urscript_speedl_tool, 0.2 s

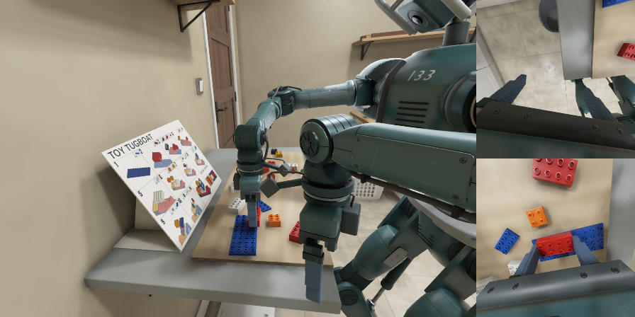R 16 345 548, 0 100 1, -13 1 -99, 63. L 116 295 308, 1 100 -1, 51 0 86, 110. Base. Camera 401, -2 32 95, 100 7 0

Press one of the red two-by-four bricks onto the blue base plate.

speedl(in_tool([-0.028, 0.124, 0.024, 0.02, 0.02, -0.09]), a=5) # right
rq_move(137) # right
speedl(in_tool([0.000, 0.000, 0.000, 0.00, 0.00, 0.00]), a=5) # left
rq_move(0) # left
set_base([0.000, 0.000, 0.00])
